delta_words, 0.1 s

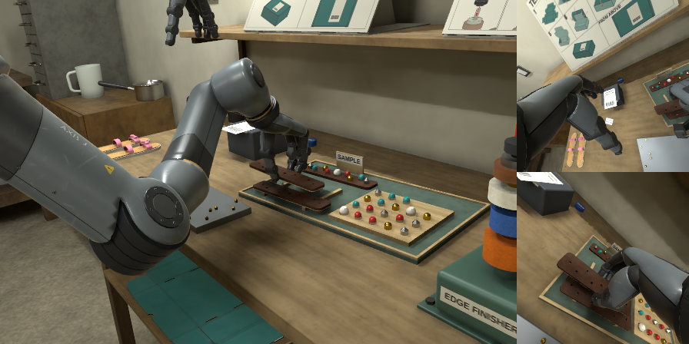R 26 334 893, 1 100 0, 74 -1 67, 34, tips 17 21 123, 26 72 124, 6 72 125, -13 41 58. L -139 68 989, 0 100 0, -57 0 -82, 96, tips 17 13 122, 29 -106 123, 6 -107 125, -18 -107 121. Camera 392, -3 35 94, 100 8 0

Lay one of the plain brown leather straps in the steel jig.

R left 48 up 1 near 7 cw 1 close 14t501507499i500497499m500497499r500500500 L right 0 tipaway 0
